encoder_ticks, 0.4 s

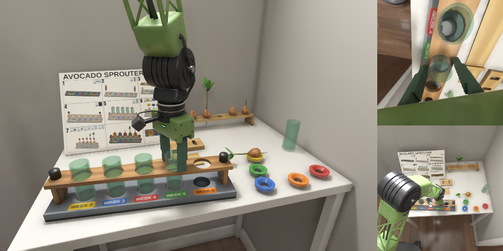R joints -6 35 124 0 22 26, 696 61 88, -1 0 -100, 34 94 -1, 58. Torso joints 680. Base. Camera 310 -217 402, 79 47 -40, 51 -86 -1
1985,2442,3460,2043,2294,2342,58,680,0,0,2048

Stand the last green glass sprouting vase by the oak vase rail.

1985,2433,3458,2043,2305,2341,58,680,0,0,2048
